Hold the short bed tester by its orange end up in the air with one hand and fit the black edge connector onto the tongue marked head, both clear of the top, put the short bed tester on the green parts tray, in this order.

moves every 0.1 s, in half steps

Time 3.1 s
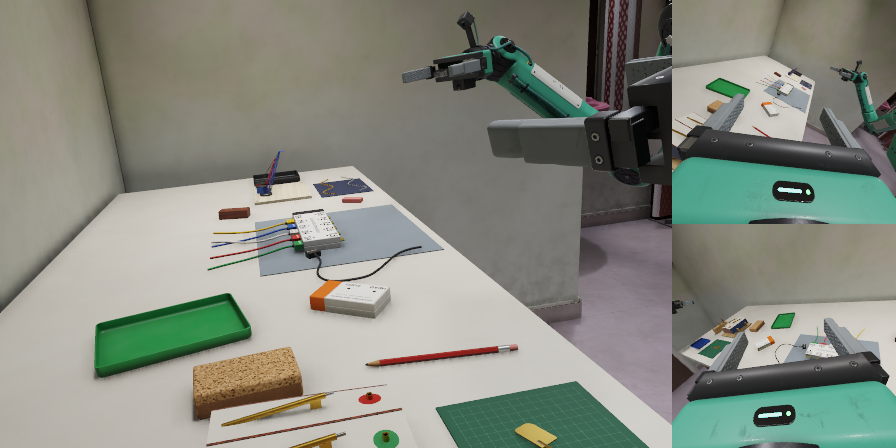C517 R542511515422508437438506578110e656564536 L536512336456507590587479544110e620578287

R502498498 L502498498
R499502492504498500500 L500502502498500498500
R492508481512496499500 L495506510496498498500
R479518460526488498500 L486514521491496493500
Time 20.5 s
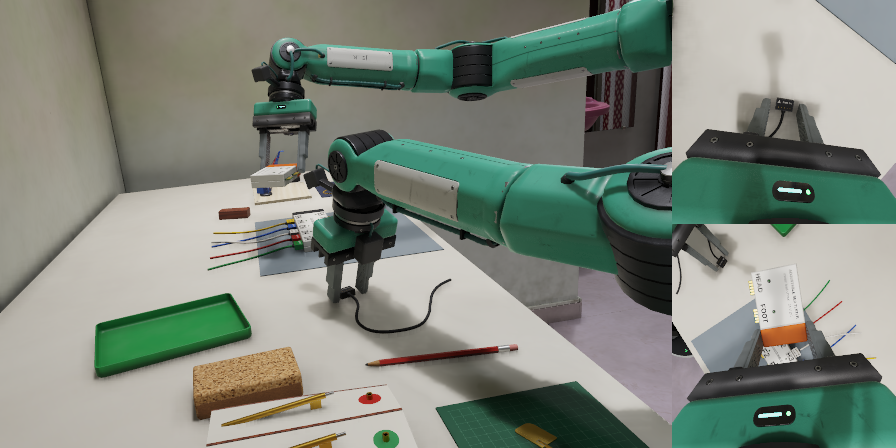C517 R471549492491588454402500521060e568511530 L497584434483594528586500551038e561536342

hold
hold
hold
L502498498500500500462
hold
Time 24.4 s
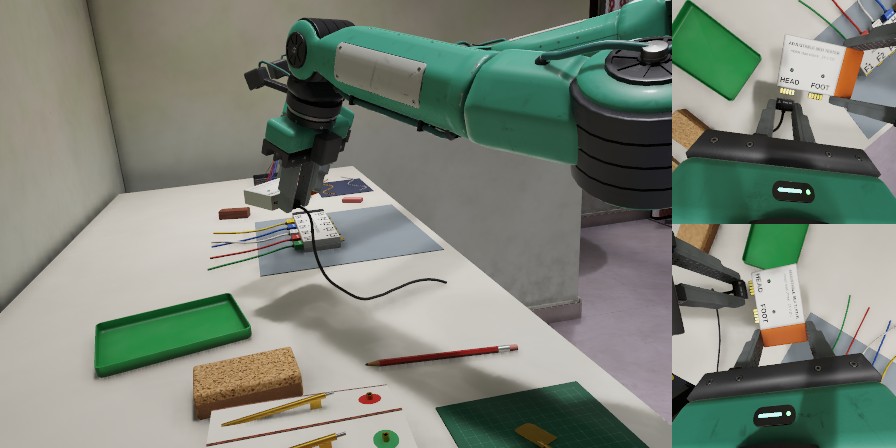C517 R481548453466590471424492564060e568512530 L480548432471591528565498576023e555517346

L496494506
L498496504
L498496504
L498496504
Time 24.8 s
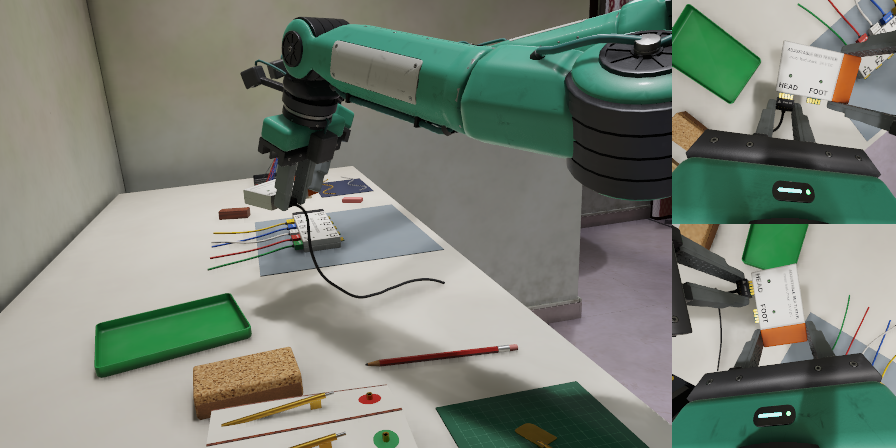C517 R481548453466590472424492565060e568512530 L479548433471591528565498576023e555515348

L496496506500502500500
hold
L498496502
L500496500502500502500
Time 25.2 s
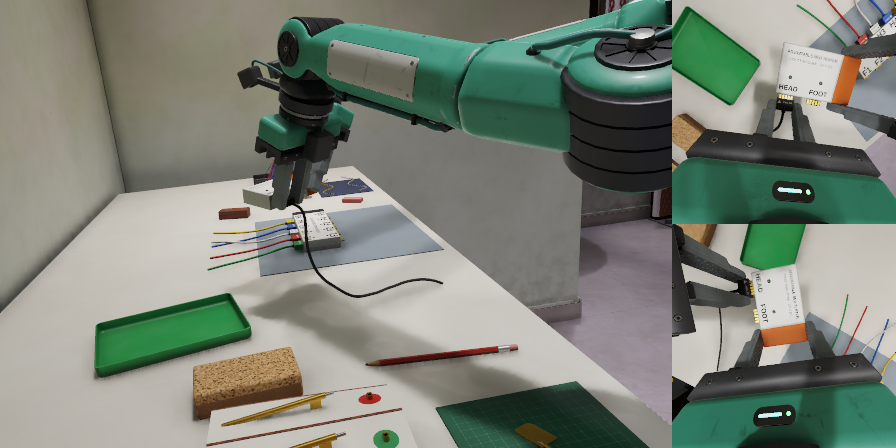C517 R481548453465590472425491566060e568512530 L478548434471592528566498575023e555514350

R507498493
R507498493 L502498500
hold
hold
L498496504502502502500
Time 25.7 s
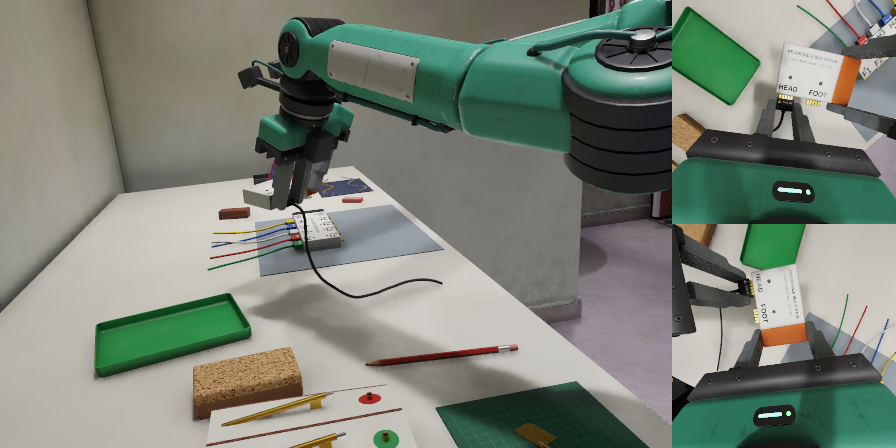C517 R481548453465590472425491566060e568512530 L478548434471592528565498576023e555515349

L494496505502504502500
L489496509502506504500
L485496511504506504500
L485496511504504504500
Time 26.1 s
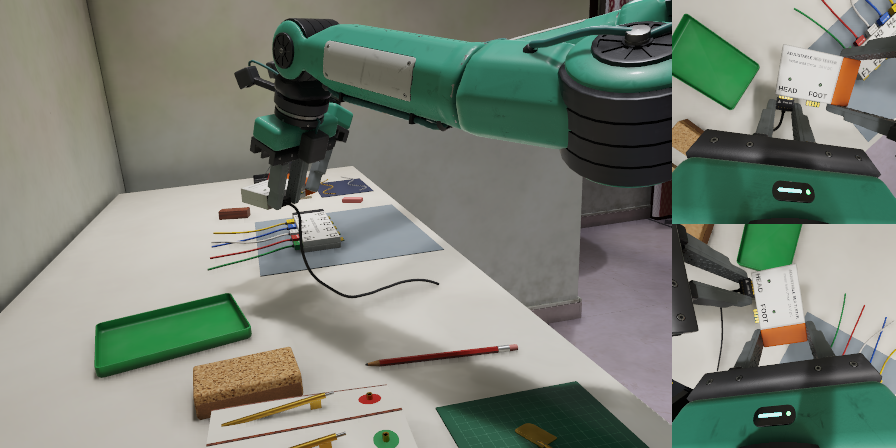C517 R480548454464589473427490567060e568512530 L477548435472591529568498573023e555514352

L487496509
L491496507502502504500
L491496507
hold
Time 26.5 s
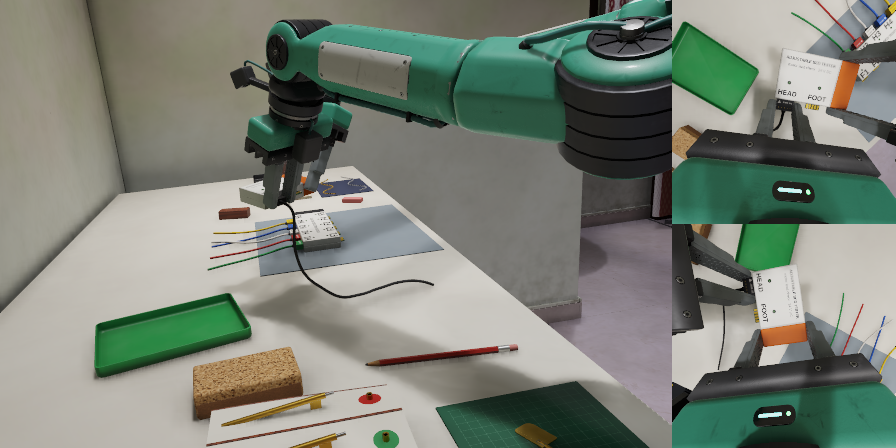C517 R480548454463589474428490568060e569512530 L475548436472591530570498572023e556513354

L498496504
L504496496502496502500
L513498491500494502500
L517498487500494500500
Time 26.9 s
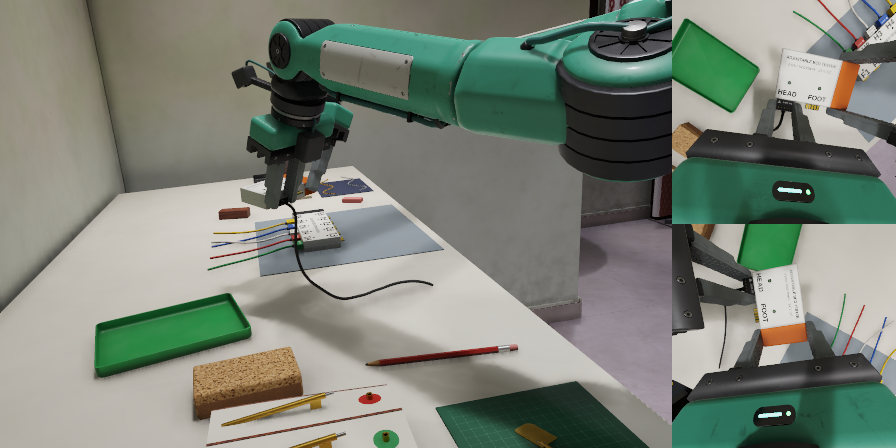C517 R480547453464589473426491567060e568512530 L476548435471591529568498573023e555513352

L517498489500494498500
L511498493
L506498497
hold
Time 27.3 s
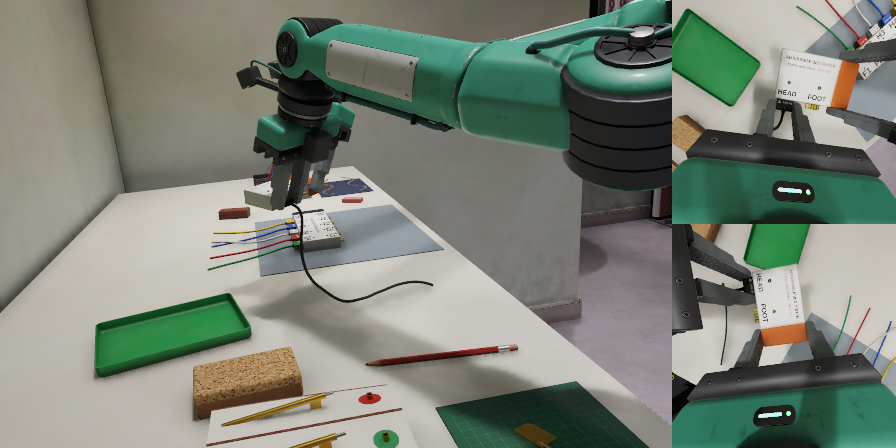C517 R481548452467590471423492564060e568512530 L478548434471592528566498575023e555514350

hold
hold
L504496496500500500511
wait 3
L504494496
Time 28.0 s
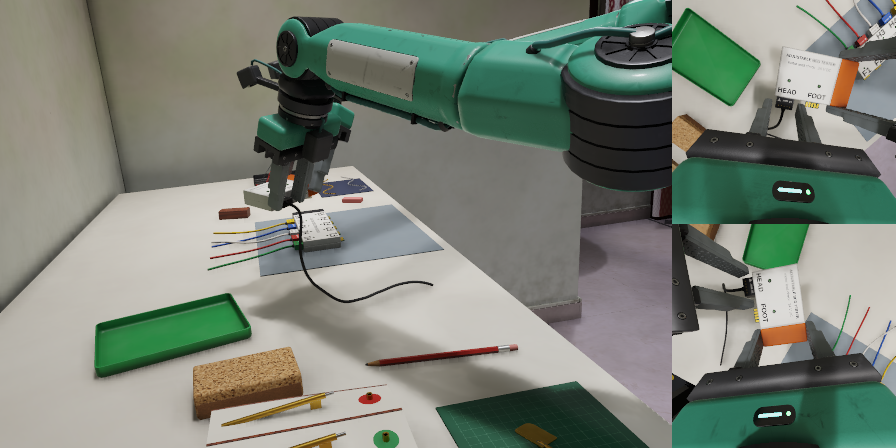C517 R481548453466590471424492564060e568512530 L478548434471592528566498575034e555514350

L509490493e502506500
L517478483
L528466474
R495500488500504502500 L541456461
